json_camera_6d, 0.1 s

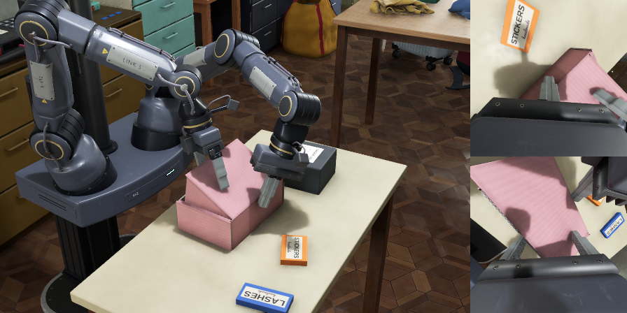R -47 47 1326, 26 91 33, 43 20 -88, 95. L 64 98 1309, -31 89 34, -93 -21 -30, 0. Base. Camera 1594, -2 -87 -50
{"right": {"position": [-0.047, 0.047, 1.326], "rotation": [0.868, -0.368, 0.334, 0.426, 0.203, -0.882], "gripper": 0.095}, "left": {"position": [0.064, 0.098, 1.309], "rotation": [0.194, 0.410, -0.891, -0.930, -0.213, -0.300], "gripper": 0.000}, "base": [0.000, 0.000, 0.000]}

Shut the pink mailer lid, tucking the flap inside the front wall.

{"right": {"position": [-0.051, 0.054, 1.334], "rotation": [0.876, -0.344, 0.339, 0.434, 0.255, -0.864], "gripper": 0.106}, "left": {"position": [0.063, 0.099, 1.309], "rotation": [0.193, 0.413, -0.890, -0.930, -0.214, -0.301], "gripper": 0.000}, "base": [0.000, 0.000, 0.000]}
